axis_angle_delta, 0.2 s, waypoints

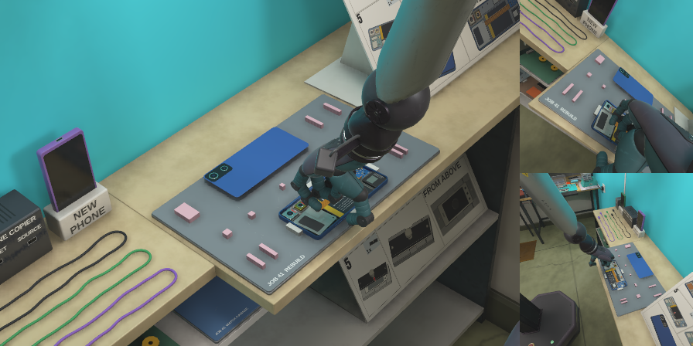R 527 -39 38, -17 -2 -99, 98 13 -17, 29, tips 16 16 107, 16 77 107, 6 44 74, -9 40 66, -21 39 60. Camera -85 541 834, 61 -46 -64, -64 -76 -6

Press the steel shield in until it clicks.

position: 0.3 -1.5 -0.6; gripper: 4.0; thumb: -0.1 -0.7 0.8; index: -0.1 0.8 0.9; middle: 0.0 0.0 0.0; ring: 0.0 0.0 -0.1; little: 0.0 0.0 0.0
